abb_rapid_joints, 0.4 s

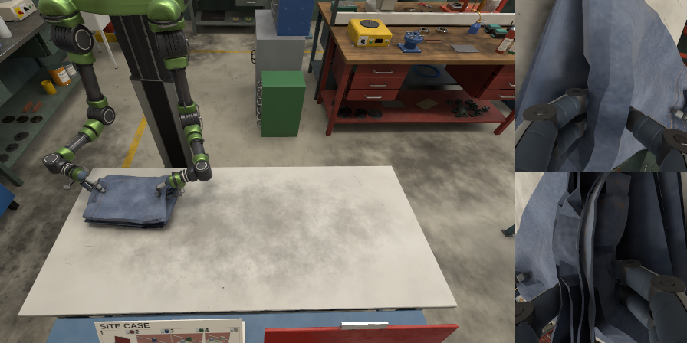R joints 13 3 88 85 -85 92, 537 -111 99, 21 68 -71, -22 -67 -71, 11, tips 0 -20 145, 12 7 146, -12 7 146. L joints 23 4 87 85 -91 91, 536 188 99, 26 -66 -71, 26 -66 71, 4, tips 0 16 146, 12 -5 147, -12 -5 147. Torso joints 687. Base. Camera 1207 673 1114, -64 -4 -76, -7 100 1
T_ROB_R: MoveAbsJ [12.7,3.2,88.1,85.0,-85.1,91.9], vmax, fine, tool0;
T_ROB_R: g_MoveTo 10.6;
T_ROB_R: Set_thumb [0.0,-20.4,145.4];
T_ROB_R: Set_index [11.5,7.5,146.3];
T_ROB_R: Set_middle [-11.5,7.2,145.8];
T_ROB_L: MoveAbsJ [23.0,4.4,86.8,85.0,-91.2,91.1], vmax, fine, tool0;
T_ROB_L: g_MoveTo 4.2;
T_ROB_L: Set_thumb [0.0,16.4,145.5];
T_ROB_L: Set_index [11.5,-4.9,147.2];
T_ROB_L: Set_middle [-11.5,-4.8,147.1];
Set_torso [687.2];
Set_base [0.0,0.0,0.0];

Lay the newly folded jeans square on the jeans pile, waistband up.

T_ROB_R: MoveAbsJ [13.2,3.9,84.0,85.2,-85.2,88.5], vmax, fine, tool0;
T_ROB_R: g_MoveTo 0.0;
T_ROB_R: Set_thumb [0.0,4.5,133.8];
T_ROB_R: Set_index [11.5,-10.6,137.6];
T_ROB_R: Set_middle [-11.5,-9.5,138.1];
T_ROB_L: MoveAbsJ [23.4,5.3,82.6,84.9,-91.3,87.7], vmax, fine, tool0;
T_ROB_L: g_MoveTo 0.0;
T_ROB_L: Set_thumb [0.0,-8.8,133.3];
T_ROB_L: Set_index [11.5,14.8,136.6];
T_ROB_L: Set_middle [-11.5,14.4,137.3];
